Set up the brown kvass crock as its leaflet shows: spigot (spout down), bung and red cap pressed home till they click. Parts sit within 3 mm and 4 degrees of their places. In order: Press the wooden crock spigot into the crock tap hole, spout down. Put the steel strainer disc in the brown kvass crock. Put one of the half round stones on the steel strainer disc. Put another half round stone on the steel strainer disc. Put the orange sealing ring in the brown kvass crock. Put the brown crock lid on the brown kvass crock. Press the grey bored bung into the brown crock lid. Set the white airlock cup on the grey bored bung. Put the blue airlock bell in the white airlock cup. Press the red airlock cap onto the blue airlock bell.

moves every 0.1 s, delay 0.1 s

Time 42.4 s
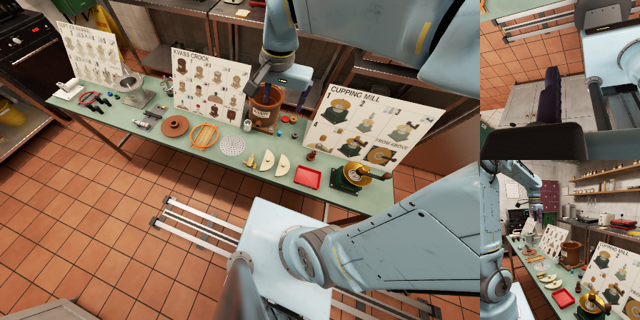C562 R519575331500600500593500463072e549513256 E522562

hold
B500502500
B500509500
B500518500
B500528499
B499536499
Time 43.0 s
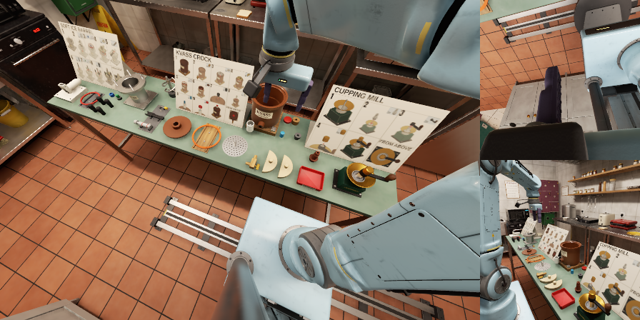C562 R519575331500600500593500463072e549513256 E522562

B499543499
B500550500
B499556499
B499561499
B499563499
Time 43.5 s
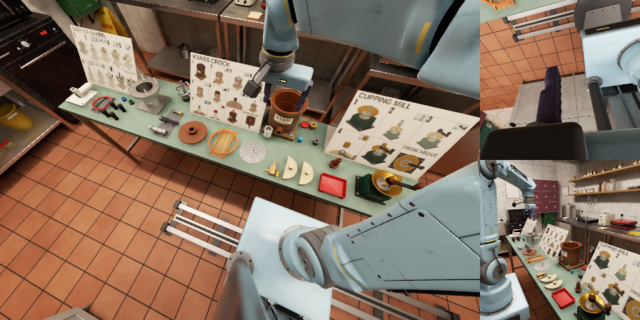C562 R519575331500600500593500463072e550513256 E522562

B499567499
B499567499
B498566499
B499564499
B499562499
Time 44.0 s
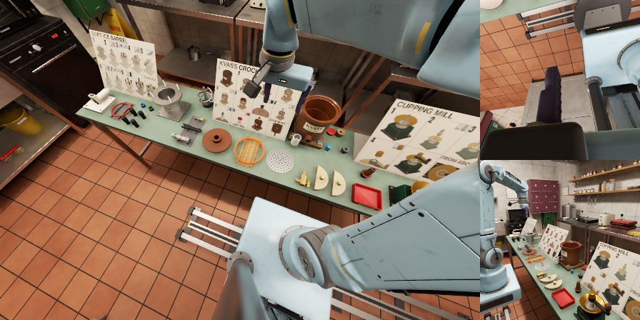C562 R519575331500600500593500463072e550513256 E522562

B498559499
B499554499
B499548499
B499541499
B500533500
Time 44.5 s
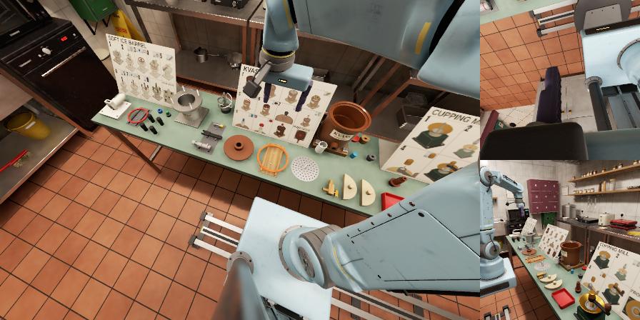C562 R519575331500600500593500463072e550513256 E522562

B499525500
B499517500
hold
hold
hold
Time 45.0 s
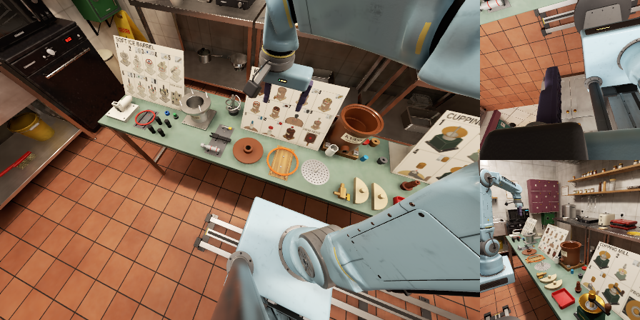C562 R519575331500600500593500463072e549513256 E522562

hold
hold
hold
E499500
E486491
E460475
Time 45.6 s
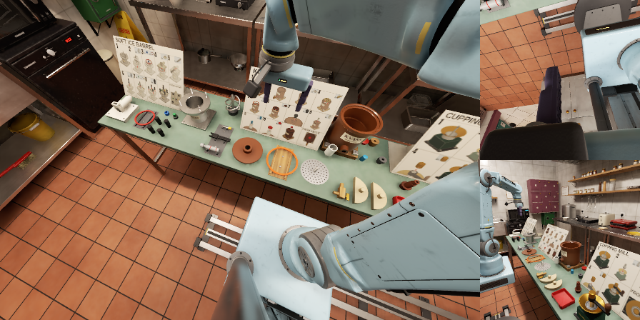C562 R518575331500600500593500463072e549513256 E521562

E433458
E419450
E430457
hold
hold
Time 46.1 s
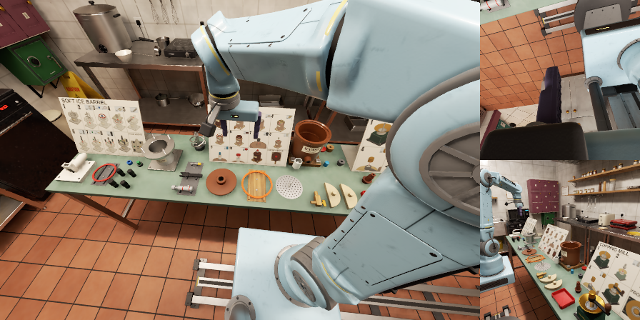C550 R485579328500600500600500496072e539517267 E502550

hold
hold
hold
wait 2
R507500504500497500484
R515500508501494500500
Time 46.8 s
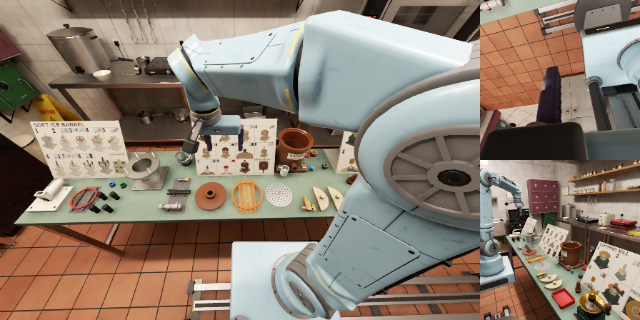C549 R481580327500600500600500500072e537517268 E500549

R526500514502490500500
R535500519502486501500
R542500521502483501500
R545500521503482500500
R547501519503482500500
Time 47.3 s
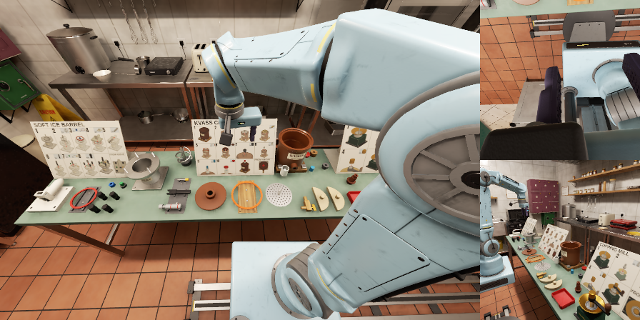C549 R499580336499600503597501524056e542517265 E500549

R548502517502481501500
R548504513502481501500
R548506510503482501500
R547513506503482501500
R548521504502481501500
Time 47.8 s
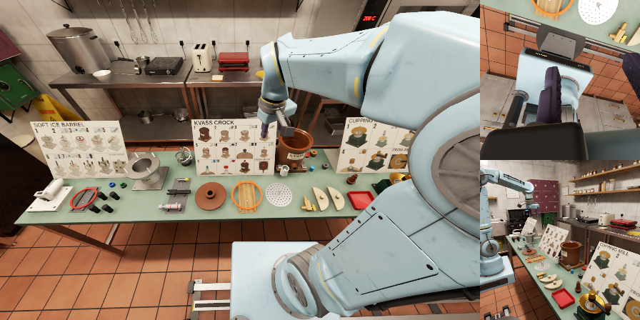C549 R525582344495600506583501556056e547517262 E500549

R545528501502482501500
R542533499502483501500
R539537496502485501500
R538539495502485501500
R536541493501485501500
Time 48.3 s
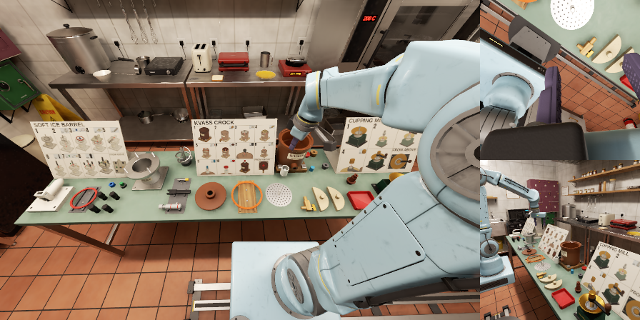C549 R550602343489599507558500581056e548517265 E500549

R532541492501487501500
R530543490501487501500
R530544489501487501500
R529545489501487501500
R528544488501487501500
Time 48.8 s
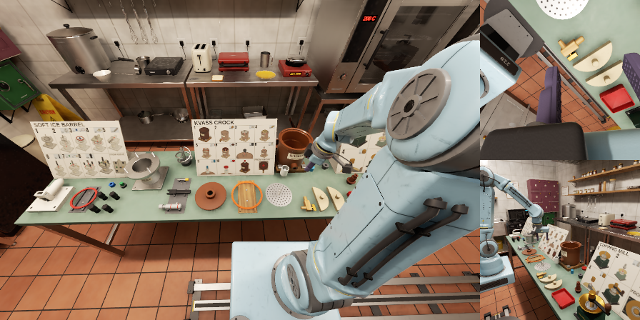C549 R567626337485599505536501593056e549519281 E500549

R528544485501487501500
R528544484501487501500
R528543483501487502500
R527543482501486502500
R525540482501487501500
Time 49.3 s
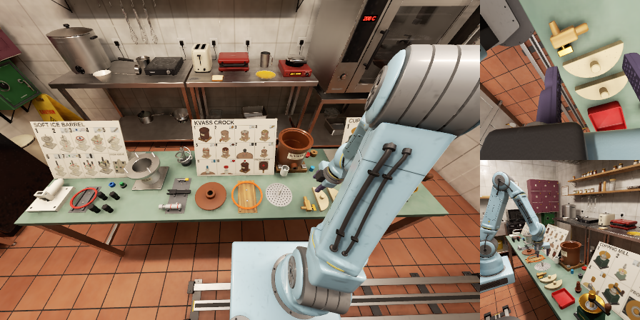C549 R581648329481598502515501599056e564528301 E500549

R523536483500488501500
R518528486500491501500
R512518491501494500500
R505509496501497500500
R502503499500499500500
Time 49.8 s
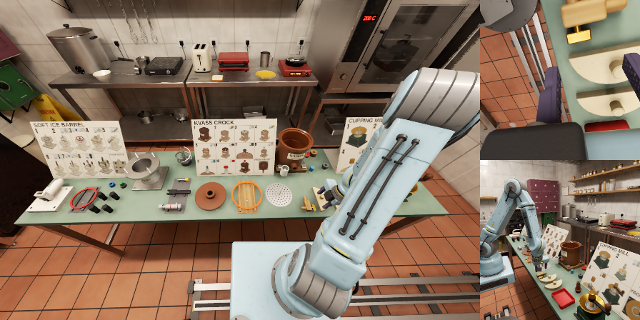C549 R590663322479598500497500600056e580535307 E500549

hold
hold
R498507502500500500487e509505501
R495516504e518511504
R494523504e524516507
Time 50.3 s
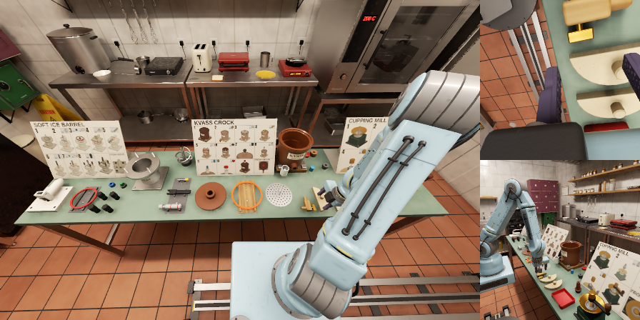C549 R589667323479598499497500600044e584538308 E500549

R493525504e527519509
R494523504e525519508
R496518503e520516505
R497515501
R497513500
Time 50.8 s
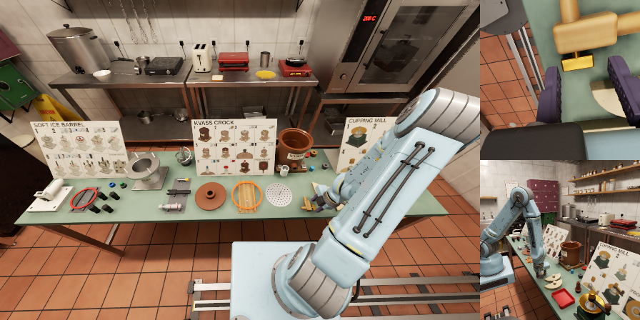C549 R587678324479598499497500600043e596547312 E500549

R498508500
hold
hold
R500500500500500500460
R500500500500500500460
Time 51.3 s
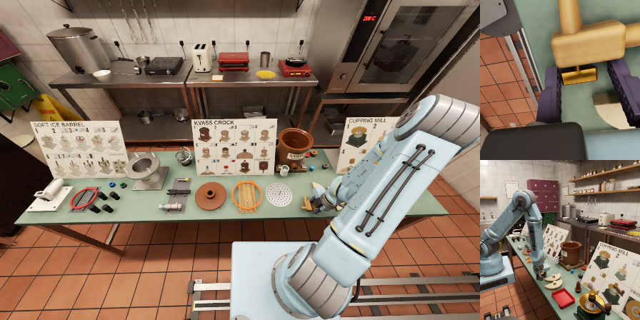C549 R586680324479598499497500600042e597549313 E500549

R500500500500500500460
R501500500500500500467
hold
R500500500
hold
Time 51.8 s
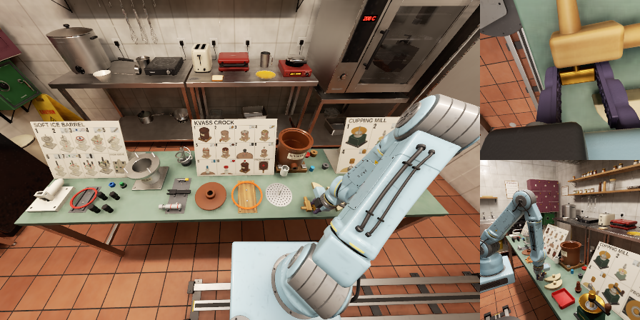C549 R586680324479598499497500600031e597549313 E500549

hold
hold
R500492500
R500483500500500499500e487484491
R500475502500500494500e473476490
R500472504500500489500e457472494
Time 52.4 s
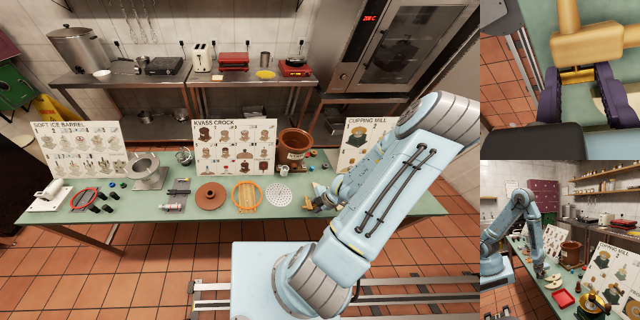C549 R586674325483598500497500600031e591543310 E500549

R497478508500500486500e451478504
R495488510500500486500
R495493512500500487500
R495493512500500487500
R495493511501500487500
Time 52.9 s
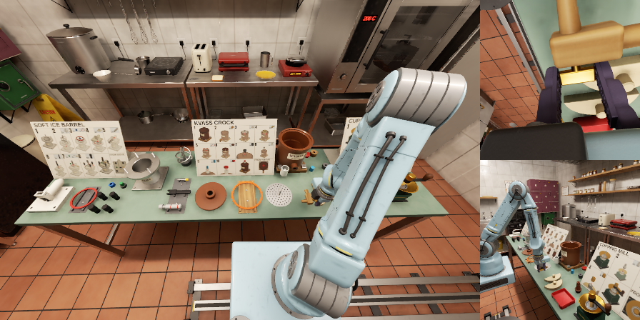C549 R584666330508600500497500600031e565536315 E500549

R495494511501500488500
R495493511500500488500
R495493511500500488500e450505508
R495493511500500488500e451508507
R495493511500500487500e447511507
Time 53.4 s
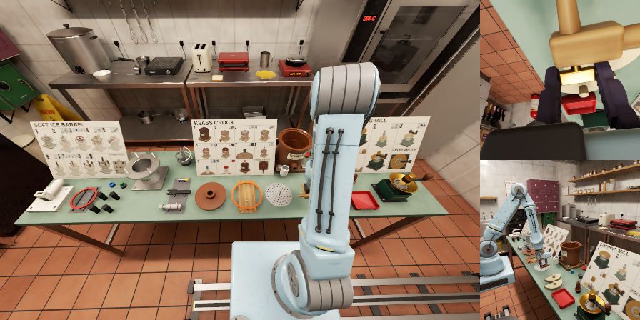C549 R582663335527596501497500600031e539538320 E500549

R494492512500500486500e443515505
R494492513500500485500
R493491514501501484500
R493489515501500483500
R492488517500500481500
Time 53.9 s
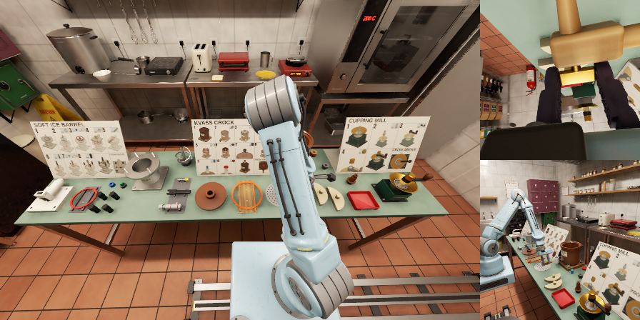C549 R579658342552585501498500600031e507549321 E500549

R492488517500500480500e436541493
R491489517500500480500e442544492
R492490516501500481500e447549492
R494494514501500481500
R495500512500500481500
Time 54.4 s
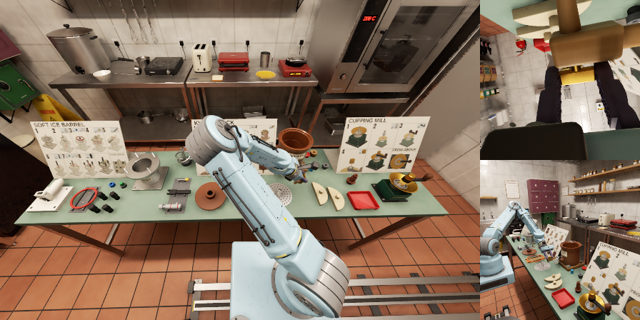C549 R575652351579562502498499600031e476573317 E500549

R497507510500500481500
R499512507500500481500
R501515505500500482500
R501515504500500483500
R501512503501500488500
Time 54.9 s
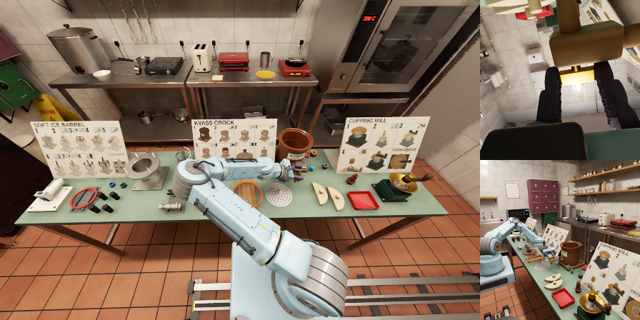C549 R574657356595531502498500600031e462611314 E500549

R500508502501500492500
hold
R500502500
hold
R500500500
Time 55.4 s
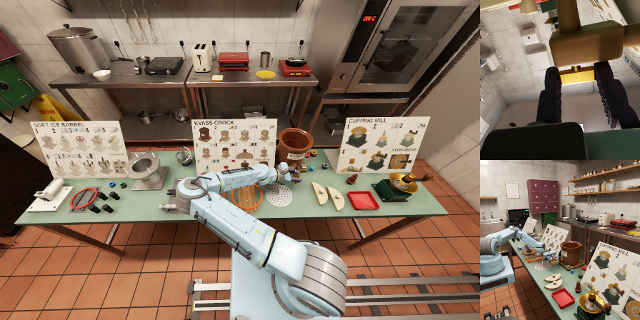C549 R574660356598521502498500600031e461619313 E500549

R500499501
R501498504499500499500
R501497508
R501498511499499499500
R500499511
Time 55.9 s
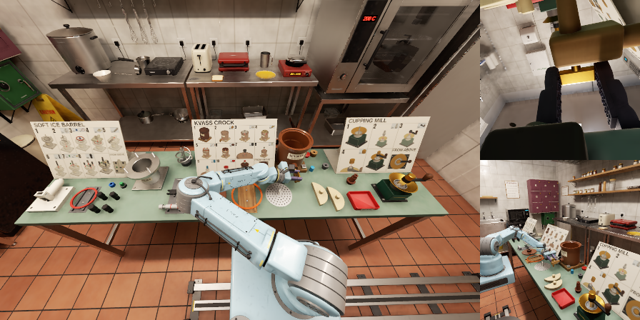C549 R574659359598520502498501600031e462619315 E500549

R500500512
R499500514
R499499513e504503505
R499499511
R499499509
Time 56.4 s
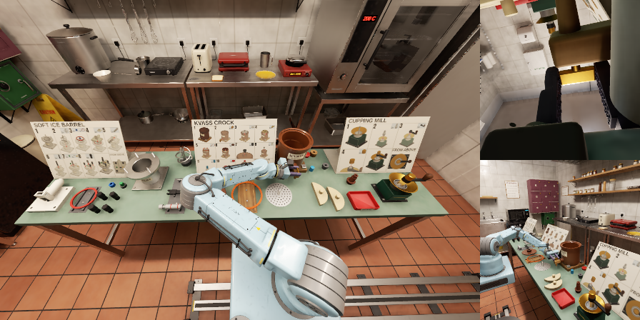C549 R575659364598520502498502600030e464620318 E500549

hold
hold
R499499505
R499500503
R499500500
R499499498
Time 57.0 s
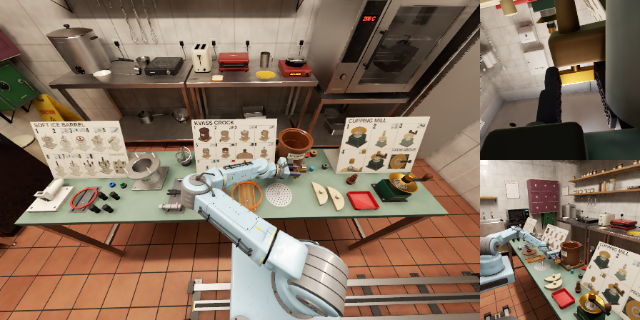C549 R575659364598520502498502600030e463620317 E500549

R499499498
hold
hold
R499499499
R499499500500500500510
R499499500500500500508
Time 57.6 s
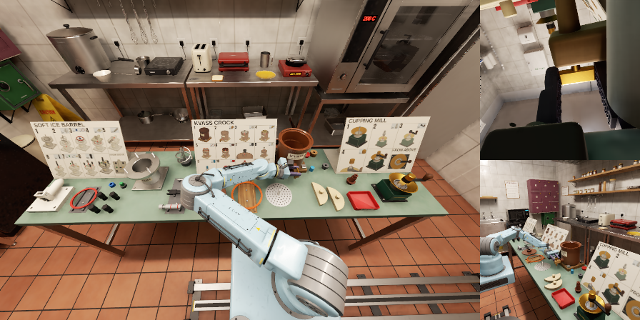C549 R575659364598520502498501600034e463620317 E500549

hold
hold
R500499500
R500492499
R497485496
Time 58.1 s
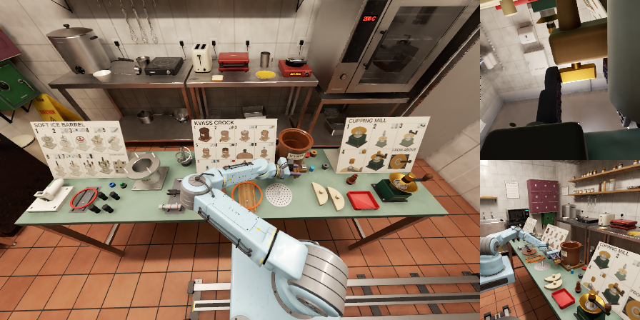C549 R574658364598520502497501600039e463619317 E500549

R486483489500500501500
R475485484501502502500
R474492485502506506500
R480499488502510511500
R486503491503513513500e509464505
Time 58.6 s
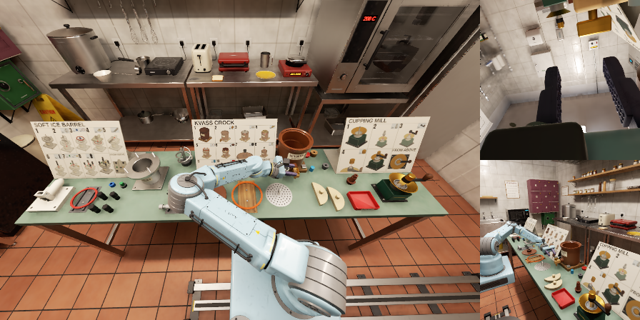C549 R563652357595531493508498600039e460604310 E500549

R490503493503514513500
R491503495503513514500
R492502495503513514500
R491502494503514514500
R491503495504513514500
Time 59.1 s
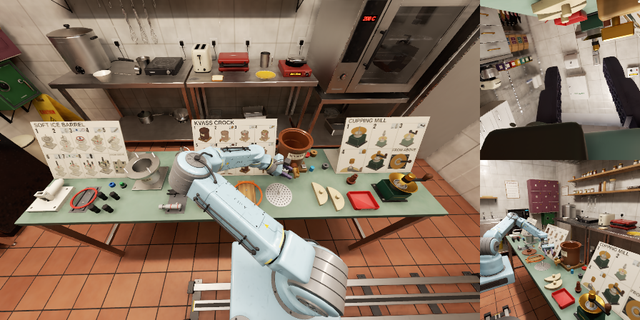C549 R559653354582552475531497595039e468586315 E500549

R491502495504513513500
R491503494504513513500
R492504494506513512500e518479506
R493504494507513512500e517481505
R494505494508513512500
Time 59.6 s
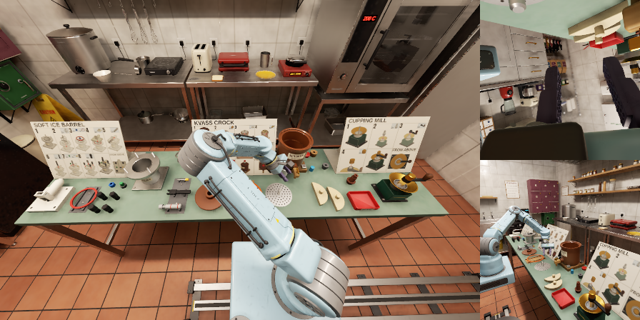C549 R554655351557574464555498583039e478572318 E500549

R495506494509513511500
R495506494509513510500
R494506494509513510500
R495506494509513511500
R495505495509513510500
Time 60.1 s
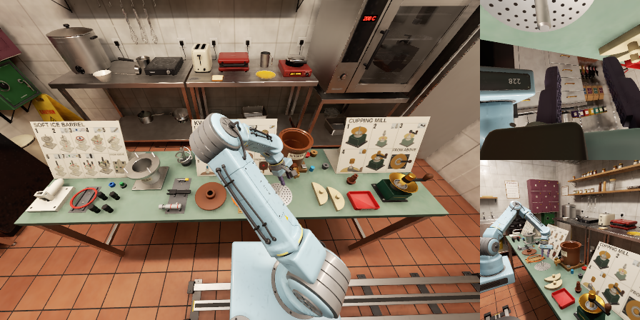C549 R551659348535588467573497569039e488562320 E500549

R495505495509513509500e515485500
R494505495510512509500e515486499
R495505495511512509500e516485498
R496505495512513508500
R496505496512513506500
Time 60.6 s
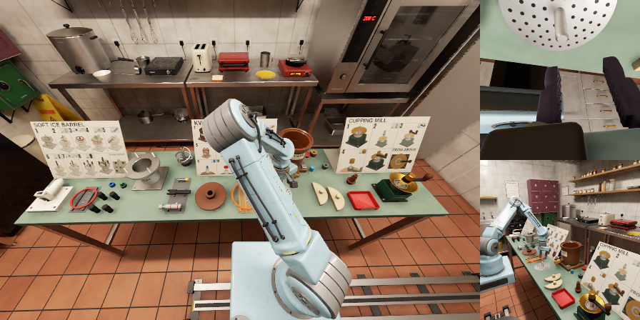C549 R548661345513597479587499549039e497554319 E500549

R496505496512513506500
R495505496512512506500
R497504497511511505500
R498502497508509504500
R499501498505506502500
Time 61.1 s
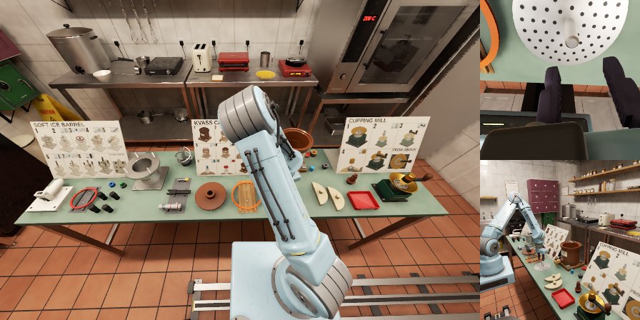C549 R547664343501600498596500529039e506546318 E500549

hold
hold
R500500500500500501500
hold
hold
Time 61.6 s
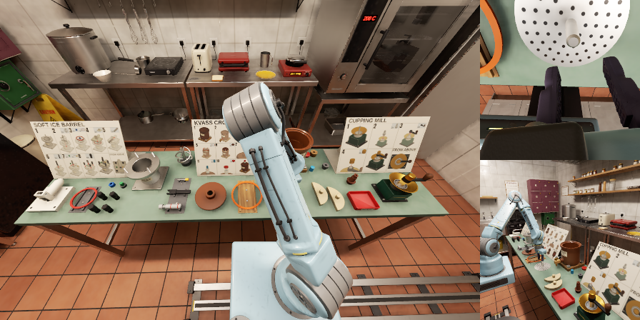C549 R546664343500600500596500527039e507546318 E500549

R500504506500500500486
R502509511
R502513511
R502514507
R501514504
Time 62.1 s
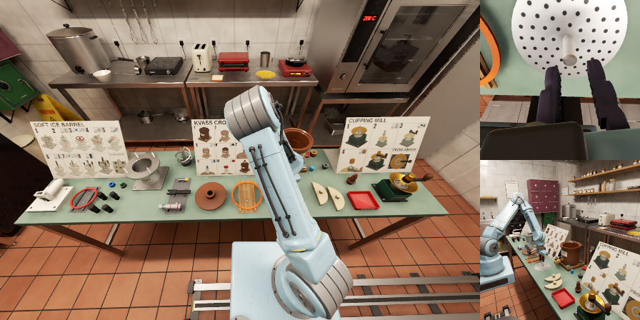C549 R547669347500600500596500527025e507550323 E500549

R501515501e499512512
R501514500e498512511
R501512500
R501507500
hold
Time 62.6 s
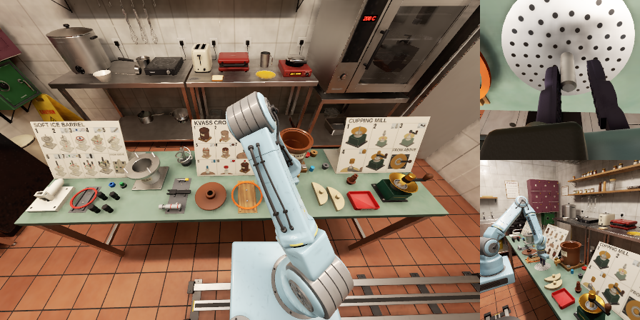C549 R548675347500600500596500526025e507556328 E500549

hold
R500500500500500500475
hold
hold
hold
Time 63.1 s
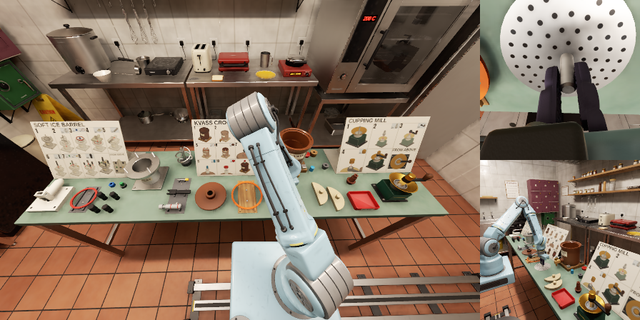C549 R548675347500600500596500526013e507556328 E500549

hold
hold
hold
hold
R499493500
R500484500
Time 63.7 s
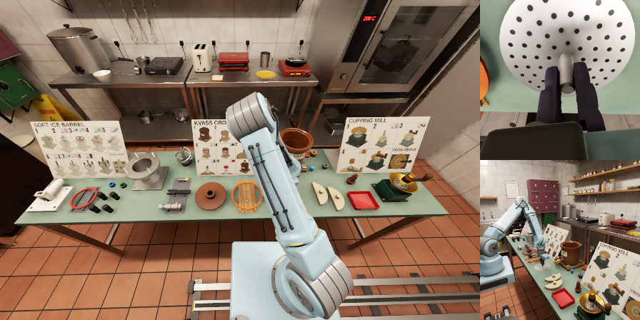C549 R548675347500600500596500526013e507555327 E500549

R501471501
R503461503500502500500
R508455508500503500500e499477473
R513452514500504500500e500481476
R515451516500505500500e503483479
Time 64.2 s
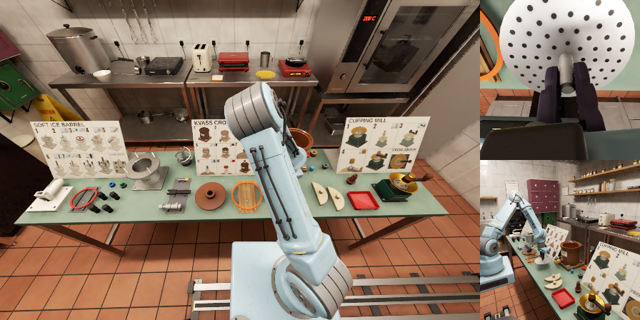C549 R550656350500600500597500523013e507543315 E500549

R515451516500505500500
R515453518500505500500
R516455521500505500500
R517461529500506500500e507500504
R518471537500506500500
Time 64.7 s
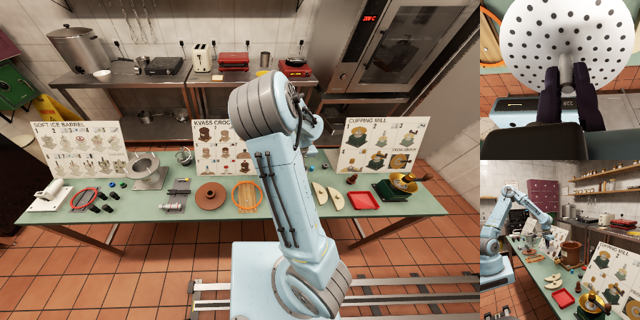C549 R559629362500600500599500512013e511537309 E500549

R518486546500506500500
R518496549500505500500
R515502547501505500500e511526538
R513504544501504500500e511526534
R510504533501503500500e511520525
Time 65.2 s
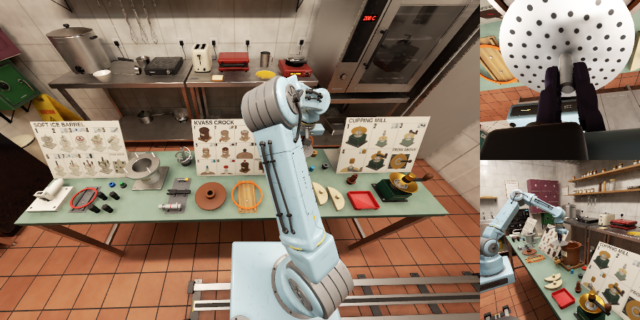C549 R568626386500600500600500503013e518549327 E500549

R507503521e508514516
R502501509e504506507
R500500503500500500500
hold
R500500500
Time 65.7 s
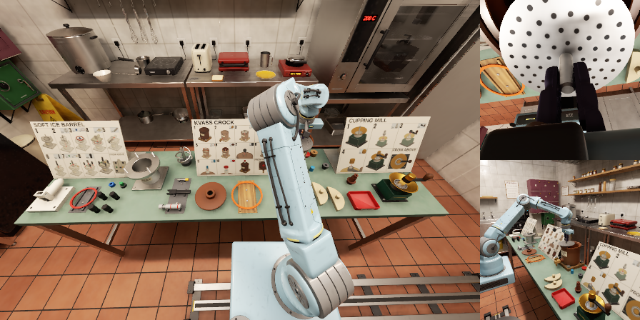C549 R570626392500600500600500501013e520553331 E500549

R500500501
R500500508
R500500516
R500502522
R500504523
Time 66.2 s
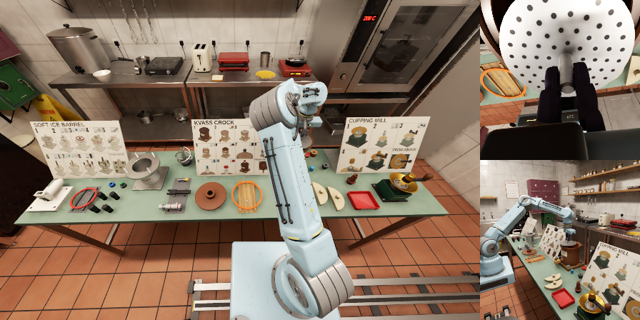C549 R570627400500600500600500501013e522556335 E500549

R500508514
R500511505
R500512500
R500514500
R500519500e496510506
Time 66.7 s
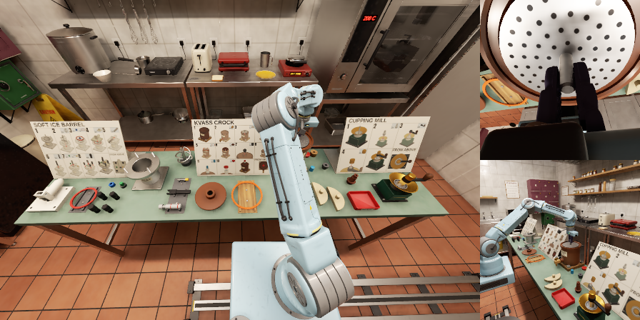C549 R570634402500600500600500501013e523561339 E500549

R500525500e495514508
R500526500
R500522500
R500517500
R500511500
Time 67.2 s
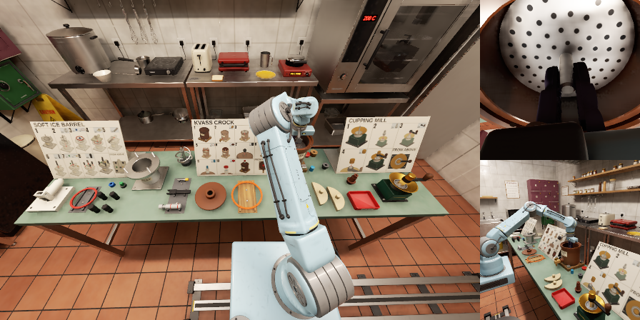C549 R570646402500600500600500501013e522567342 E500549

hold
R500501500
hold
hold
R500501500500500500510
R500501500500500500508
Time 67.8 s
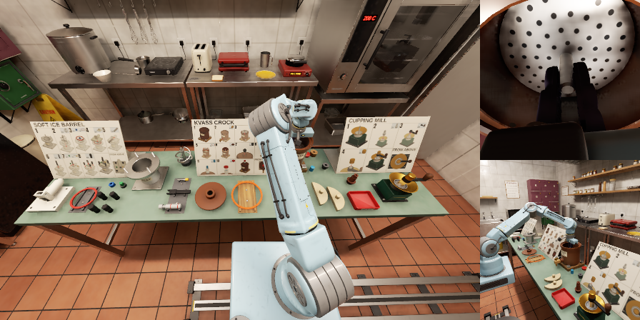C549 R570647402500600500600500501015e521567343 E500549

R500500500
hold
R499496500
R498490500
R498479500
